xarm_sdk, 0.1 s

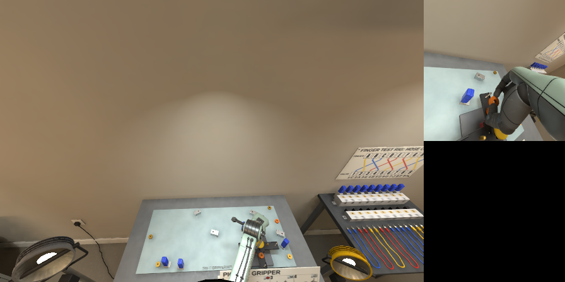R 532 -206 149, 0 1 -100, 79 -62 0, 9, tips 22 36 129, 24 74 131, 8 54 76, -14 52 67. Base. Camera 117 6 1070, 80 5 -60, 7 -100 0
arm.set_servo_cartesian([531.6, -206.2, 149.2, -179.9, -0.3, 51.8])
arm.set_gripper_position(68)
arm.move_thumb(22.4, 35.8, 128.8)
arm.move_index(24.3, 73.8, 131.1)
arm.move_middle(8.1, 54.3, 75.9)
arm.move_ring(-14.3, 52.1, 67.0)
base.move(0.0, 0.0, 0.0)

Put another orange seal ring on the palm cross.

arm.set_servo_cartesian([525.3, -204.7, 148.6, -179.8, 0.2, 42.6])
arm.set_gripper_position(0)
arm.move_thumb(23.2, 38.5, 127.0)
arm.move_index(24.7, 69.5, 129.3)
arm.move_middle(8.1, 53.5, 75.7)
arm.move_ring(-14.3, 52.2, 67.0)
base.move(0.1, 0.0, 0.0)
